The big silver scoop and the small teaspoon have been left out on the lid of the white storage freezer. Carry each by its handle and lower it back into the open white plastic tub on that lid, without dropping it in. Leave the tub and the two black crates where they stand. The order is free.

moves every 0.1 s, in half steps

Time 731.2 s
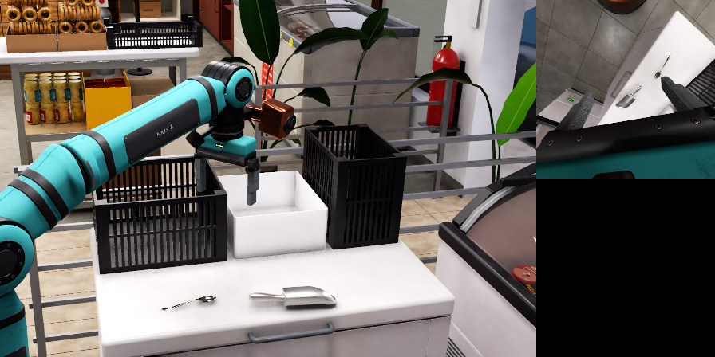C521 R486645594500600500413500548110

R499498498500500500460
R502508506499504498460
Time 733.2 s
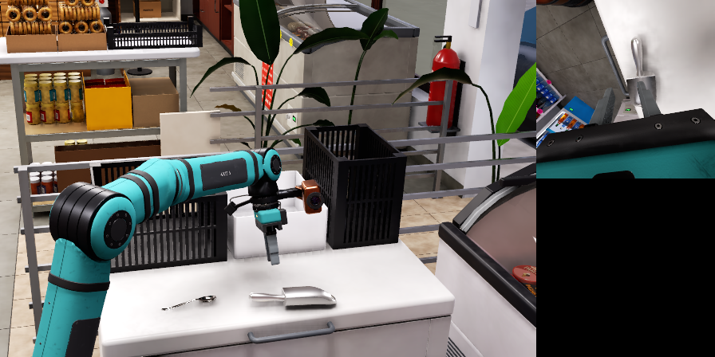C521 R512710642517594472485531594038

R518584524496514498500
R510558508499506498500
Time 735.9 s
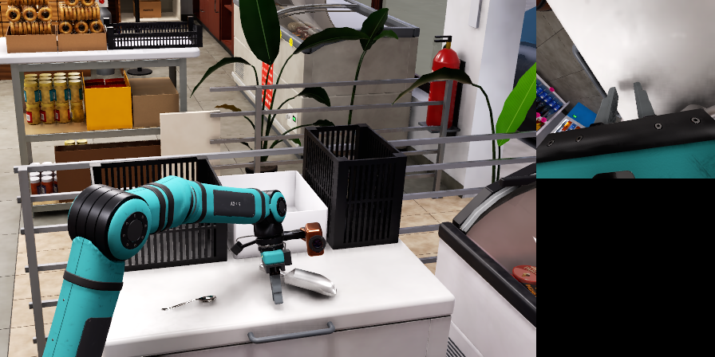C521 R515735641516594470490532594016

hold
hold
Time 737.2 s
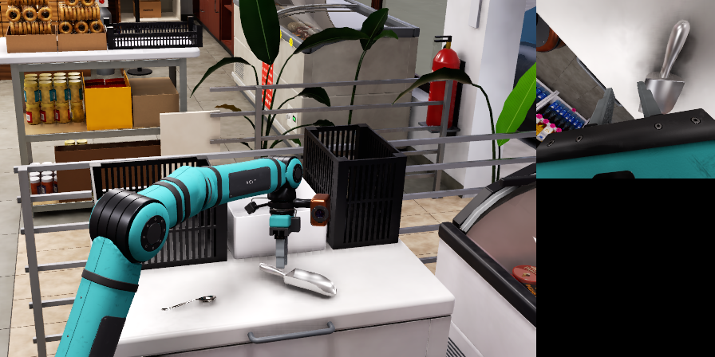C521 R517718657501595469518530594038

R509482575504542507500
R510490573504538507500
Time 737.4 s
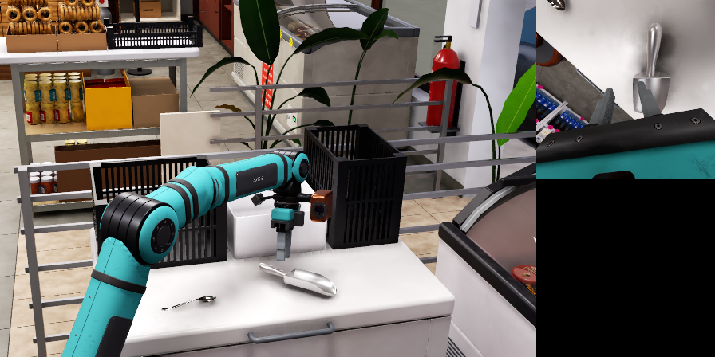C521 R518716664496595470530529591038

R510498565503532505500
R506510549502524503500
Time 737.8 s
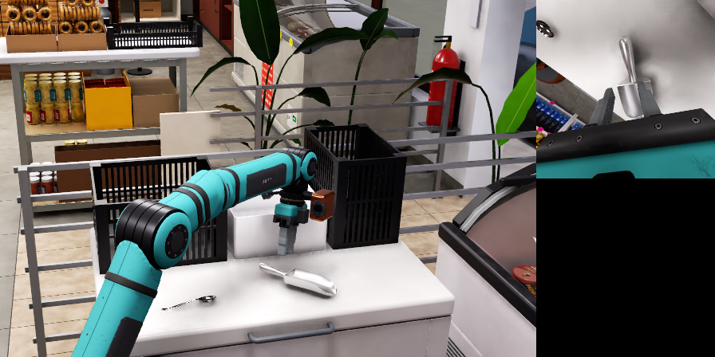C521 R519718672490596473541529586038

R499508506503504501500
hold
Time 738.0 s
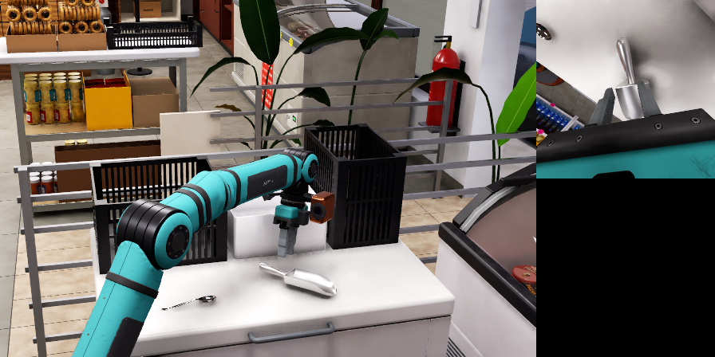C521 R519719673489596473542529586038

R499498498
hold
R499502498
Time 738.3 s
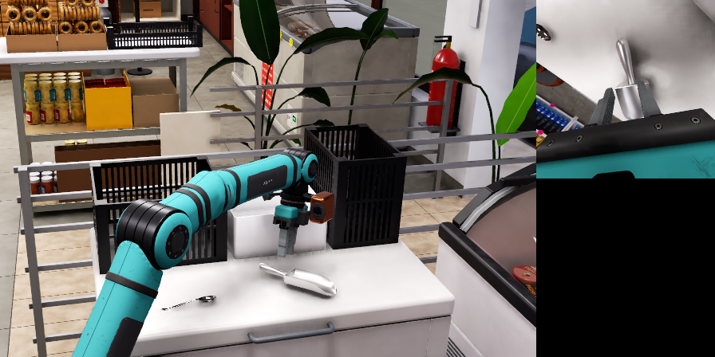C521 R519719673489596474542528586038

R498516497
R496534493
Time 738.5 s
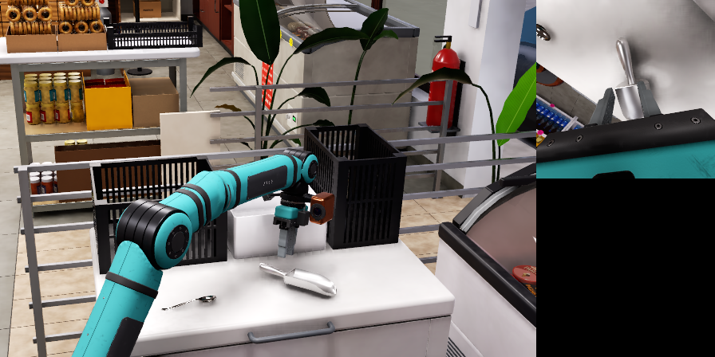C521 R519720673489596474542528586038

R496554491
R495564489
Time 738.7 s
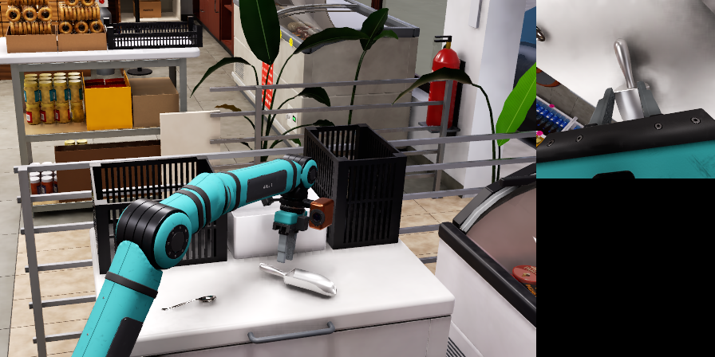C521 R519724672489596474542528586038

R496562491
R494552492
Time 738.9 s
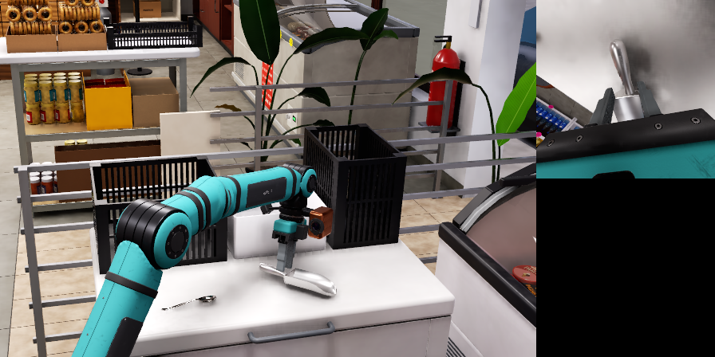C521 R518730671489596474542529586038

R496534493
R497520495
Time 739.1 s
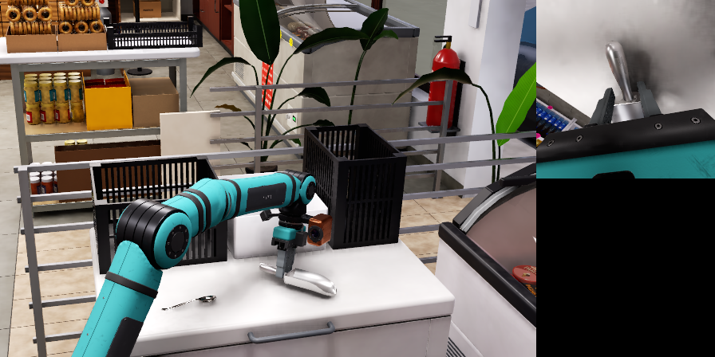C521 R518734671489596474542528586038

hold
hold
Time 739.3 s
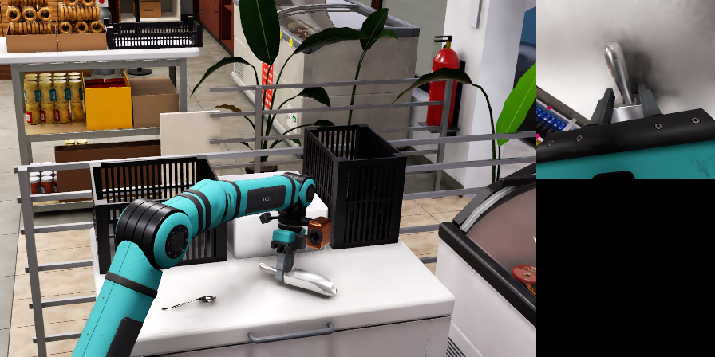C521 R518735671489596474542528586038

R499498498
R499498498500500500462
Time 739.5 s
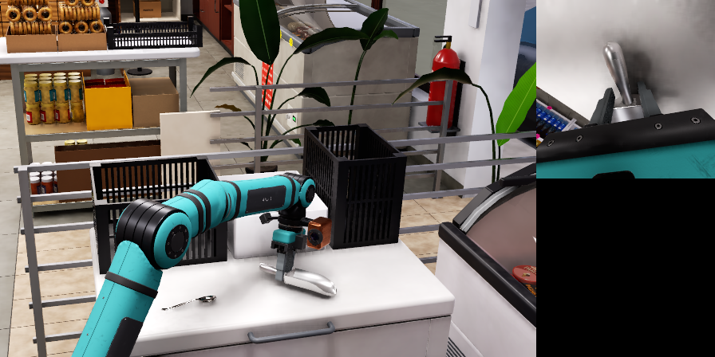C521 R518735671489596474542528586038

hold
hold
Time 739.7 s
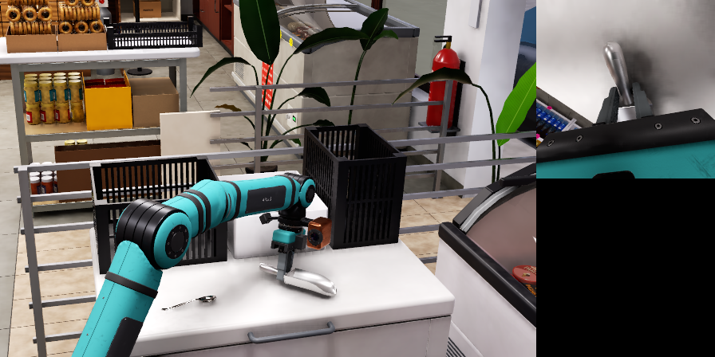C521 R518735670489596474542528586017

hold
hold
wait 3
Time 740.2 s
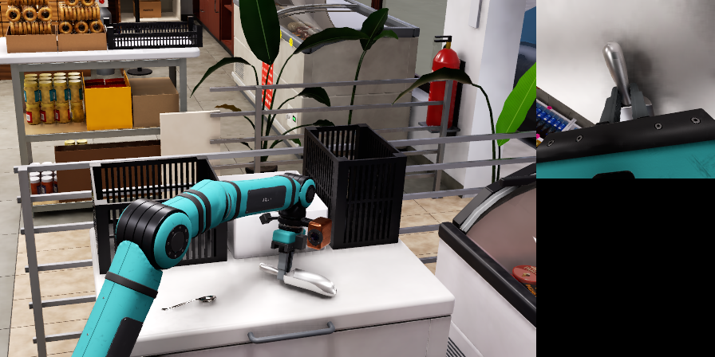C521 R518735671489596474542528586016

R497478499500498500500
R497456502500494500500
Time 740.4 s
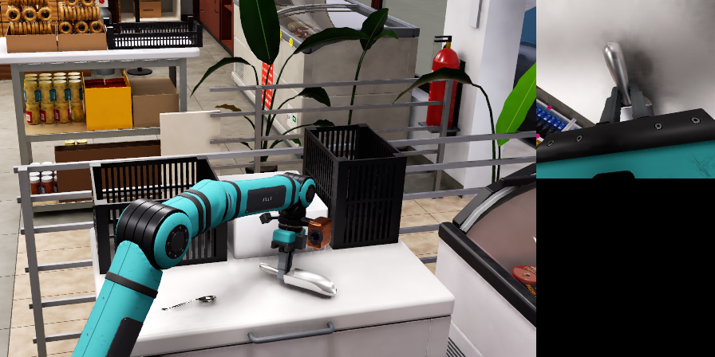C521 R518734671489596474542529586016

R492422510500484500500
R489398519499470498500
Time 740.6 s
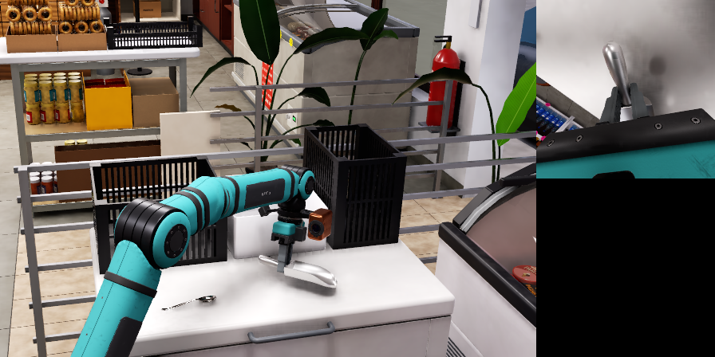C521 R518728671490596473537529588016

R483382533499450498500
R482376548500434500500
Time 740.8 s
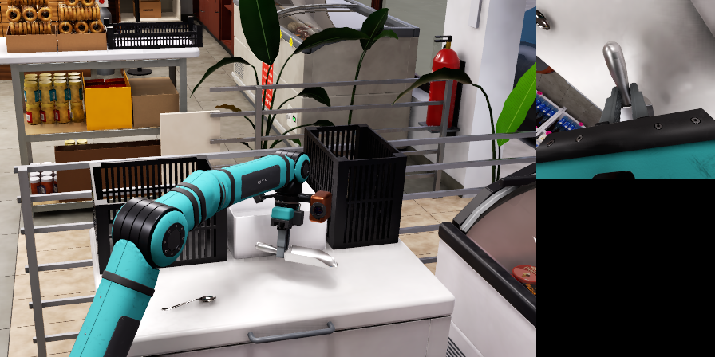C521 R516718674495596472524529593016

R481382565500420500500
R484390578500410500500
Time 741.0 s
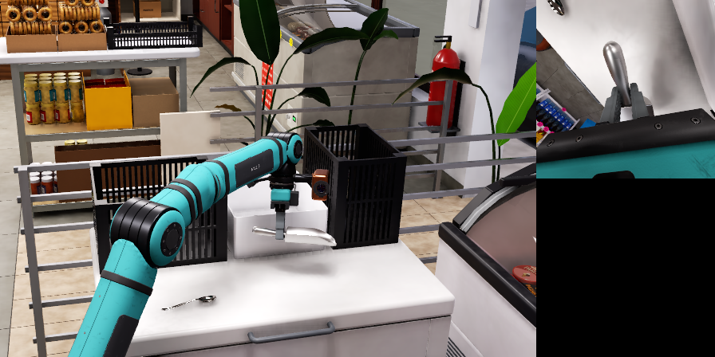C521 R515708680501596471501529596016

R488408587500404500500
R492420594500402500500
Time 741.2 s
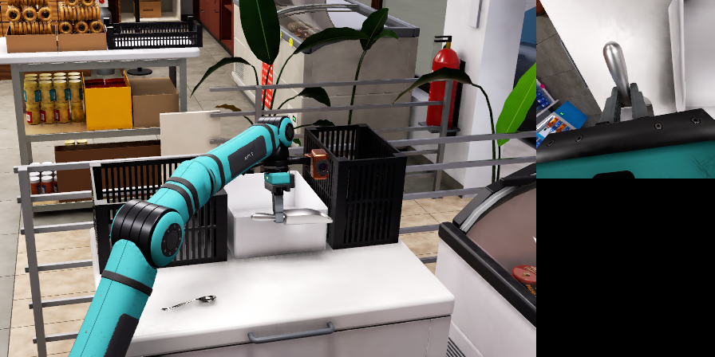C521 R514700688509596473474529592016

R497440598502402499500
R503454599502402499500
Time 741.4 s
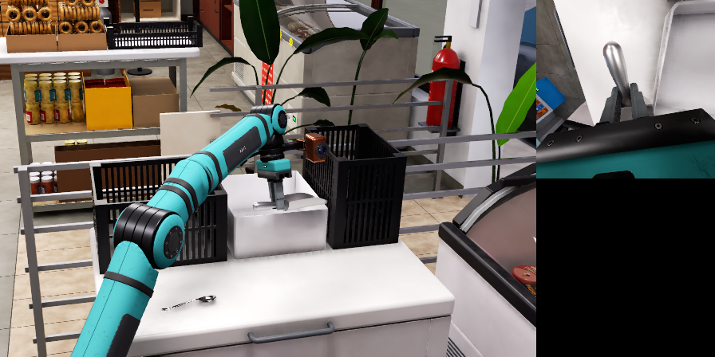C521 R514695696517596476449529581016

R505470598502402499500
R508484595502402499500
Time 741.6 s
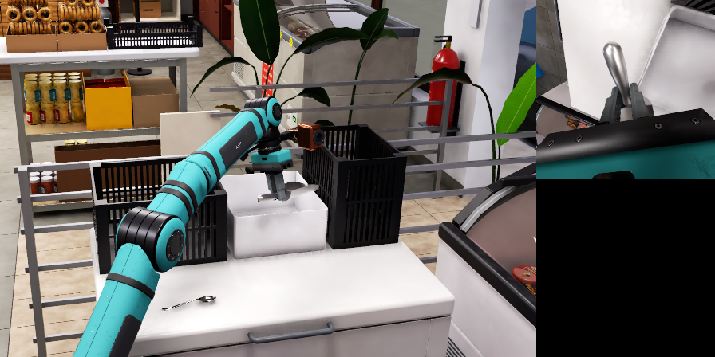C521 R514693704523596482428529563016

R510500594502402499500
R509510590502402499500
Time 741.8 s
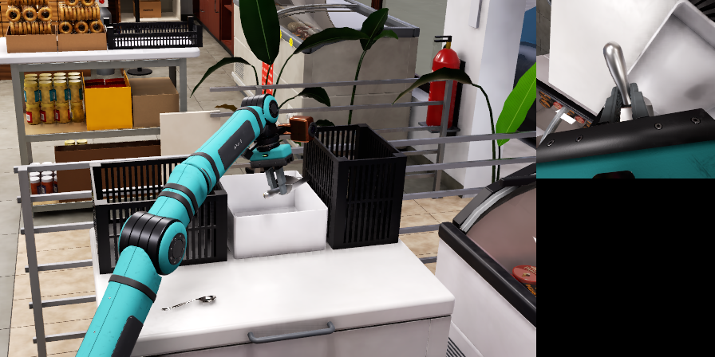C521 R515693712527596489413529540016

R510522584500402500500
R510530580501402502500
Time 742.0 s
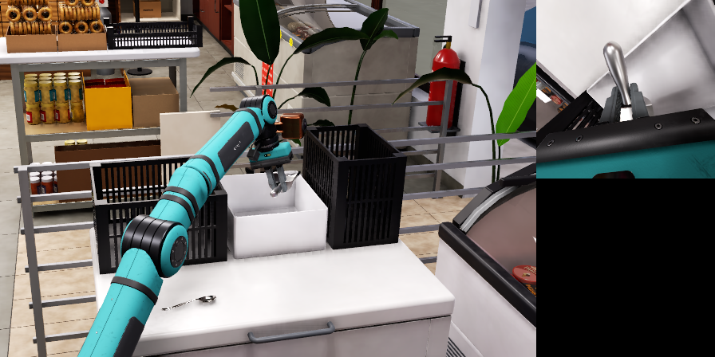C521 R516694720529596497405529514016

R510538573501402502500
R508542567503402501500
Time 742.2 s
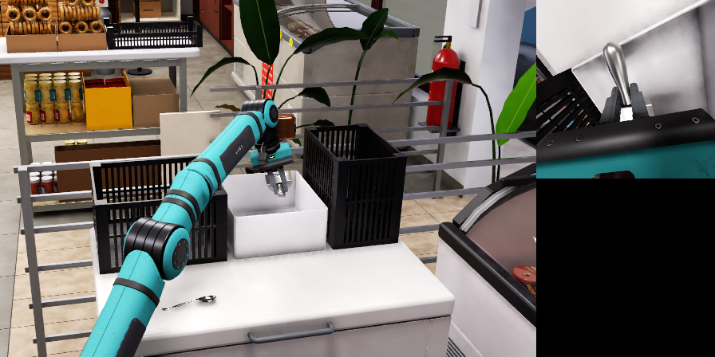C521 R516698726528596505405529486016

R506546560503402501500
R504548557503400501500
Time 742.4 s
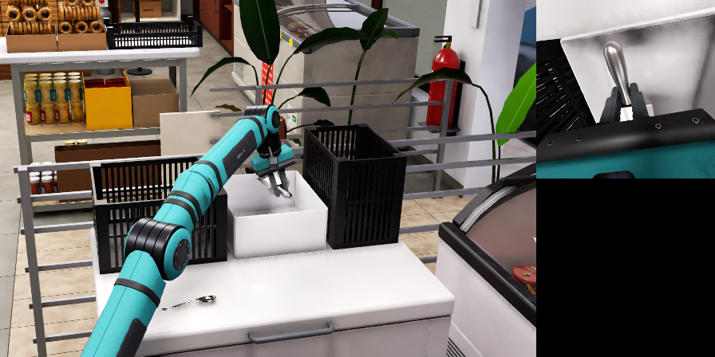C521 R517702731526596513413529460016

R505552554502400503500
R504554553502402503500
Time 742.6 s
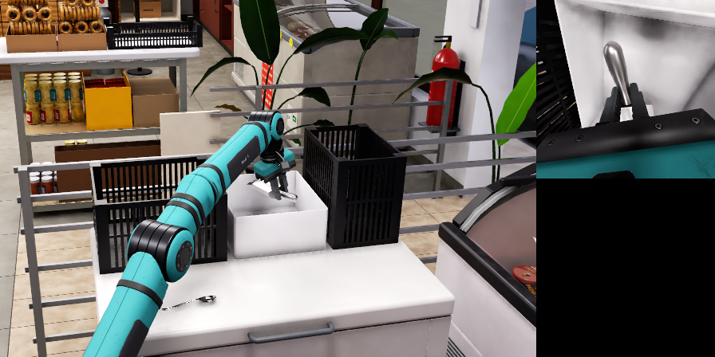C521 R517706736521596519429528436016

R501554549501406502500
R499556546501410502500
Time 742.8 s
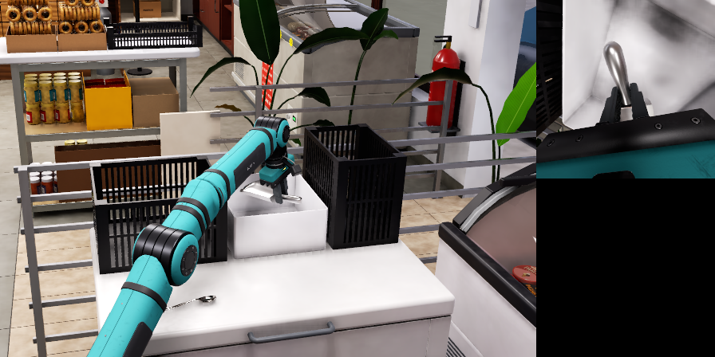C521 R517711740514596524449528419016

R500556536501426502500
R501552523501446502500
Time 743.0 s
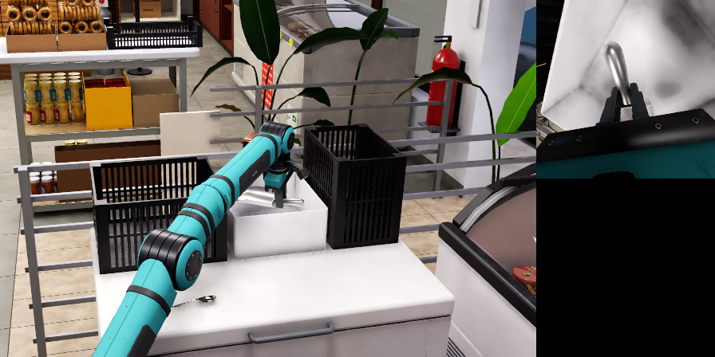C521 R517716744508596527468528410016

R501536512501470502500
hold
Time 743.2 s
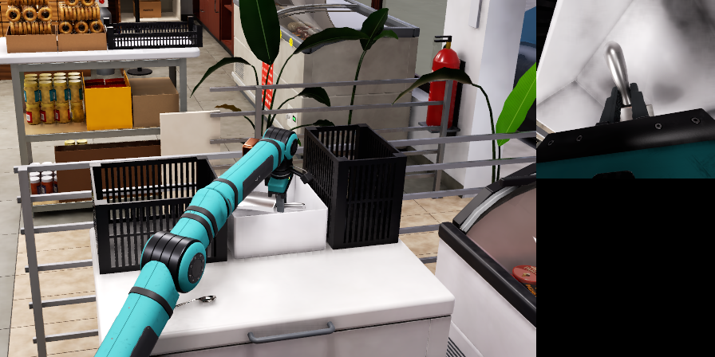C521 R517719745506596528476528407016

hold
hold
hold
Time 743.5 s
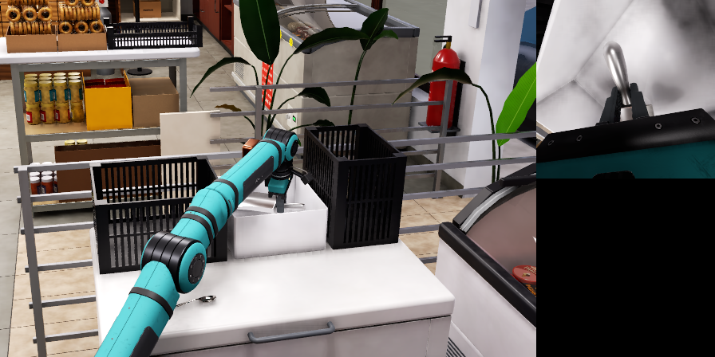C521 R517719745505596528476528407016

hold
R501516497
R501538497
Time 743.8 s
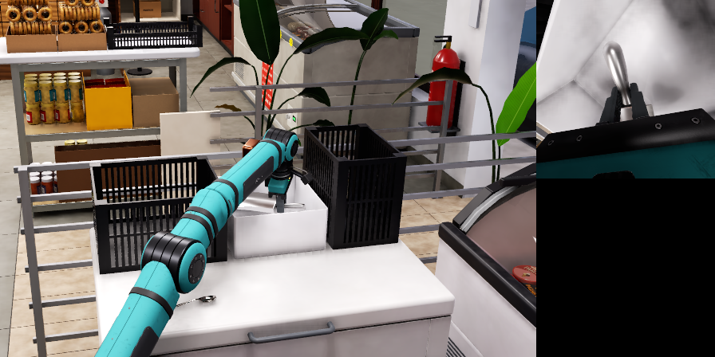C521 R517720745505596528476528407016

R501558497
R501564497
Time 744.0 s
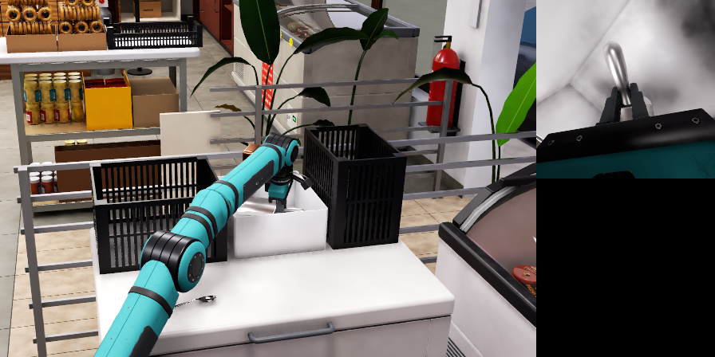C521 R517725745505596528476528407016

R499554496
R499542496
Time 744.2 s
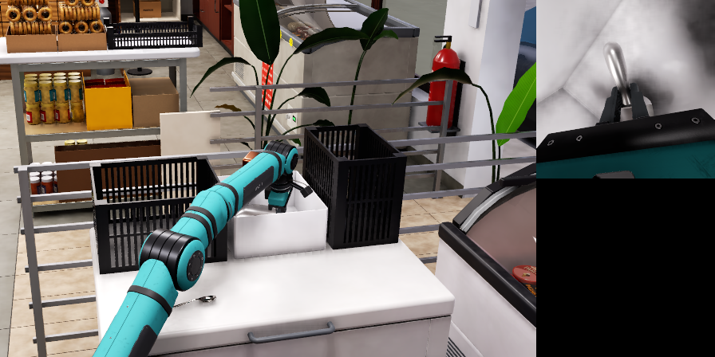C521 R517730745505596528476528407016

R498526497
R499516498
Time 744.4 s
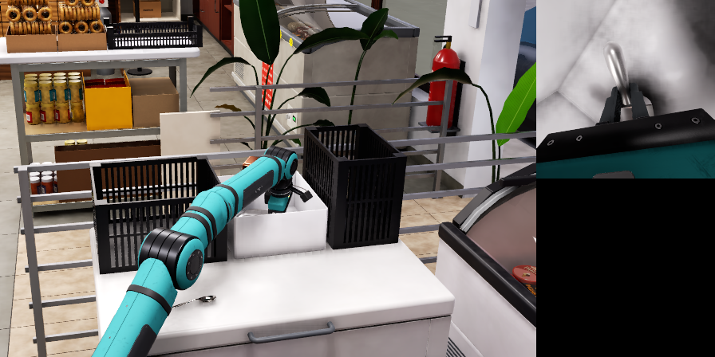C521 R517733745505596528476528407016

R499508498
hold
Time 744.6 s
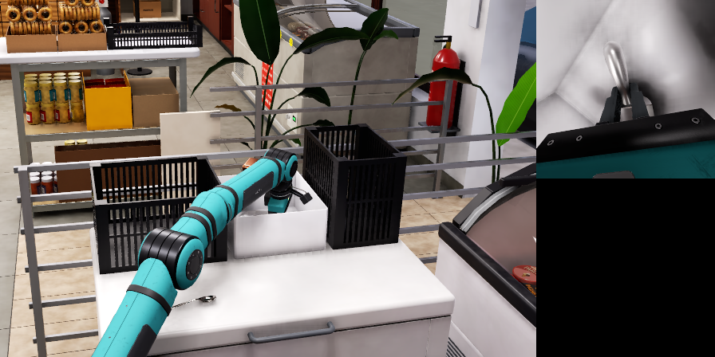C521 R517734745505596528476528407016

hold
R501500497500500500518
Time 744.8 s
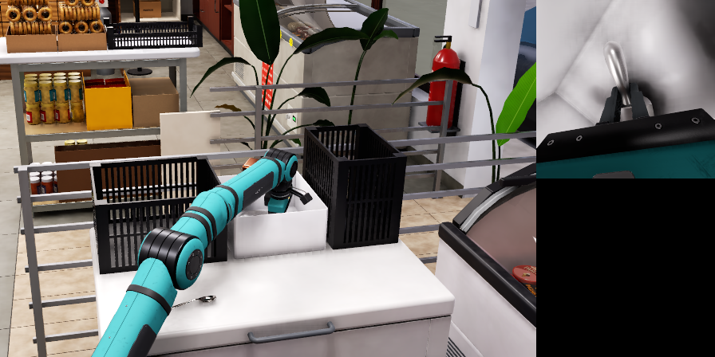C521 R517734745505596528476529407016

hold
hold
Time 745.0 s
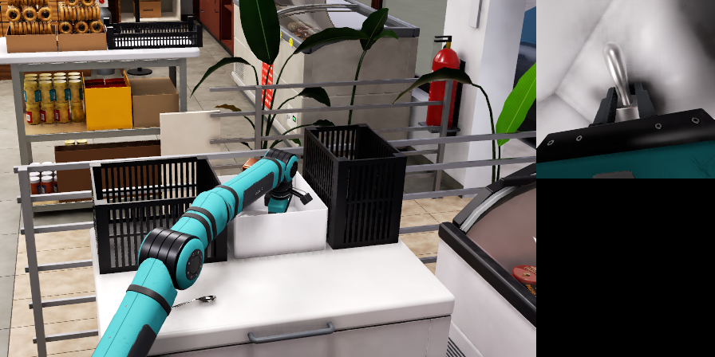C521 R517735745505596528476529407034

R499496498
hold
hold
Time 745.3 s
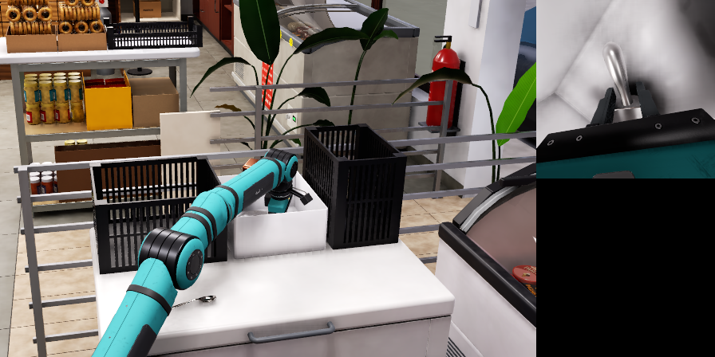C521 R517735745505596528476528407034

hold
R499474491
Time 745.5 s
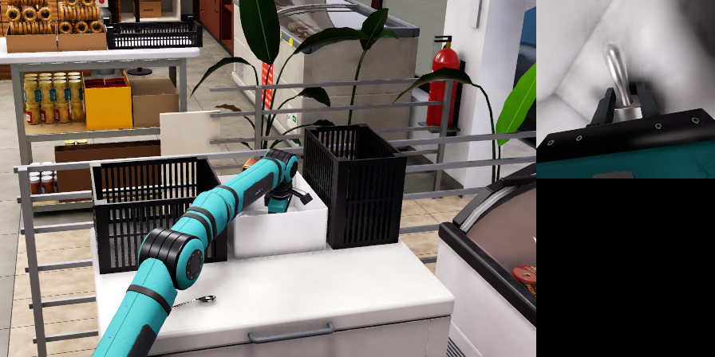C521 R517735745505596528476528407034

R495448482500498500500
R491412465500496500500
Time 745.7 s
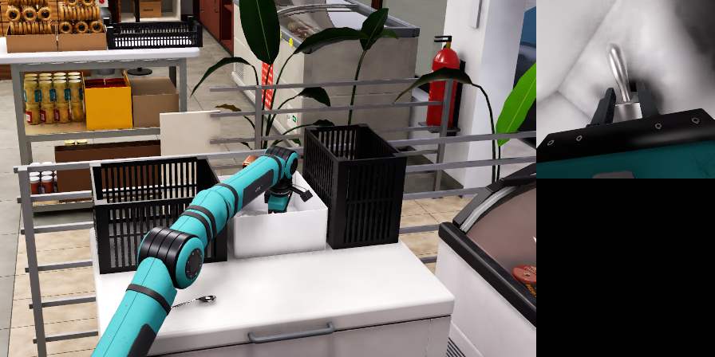C521 R517730743505596528476528407034

R486390449498494501500
R479382432498492504500
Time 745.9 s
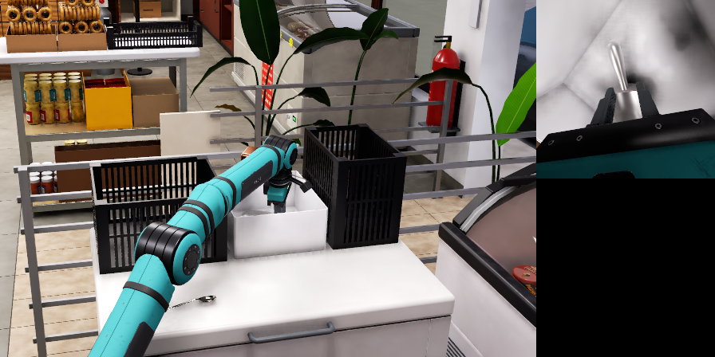C521 R516721739504596528478528407034

R472384418494488506500
R460394404494484506500
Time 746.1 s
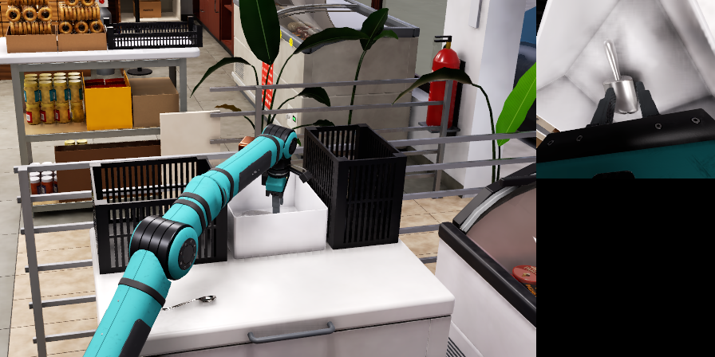C521 R513712732502596527481526405034

R452404395492482506500
R444420386490480507500
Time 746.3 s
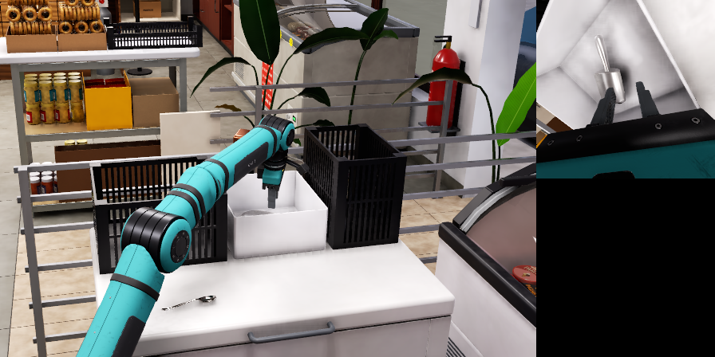C521 R509704724499597525486524404034

R438436380490478507500
R432454375489476509500
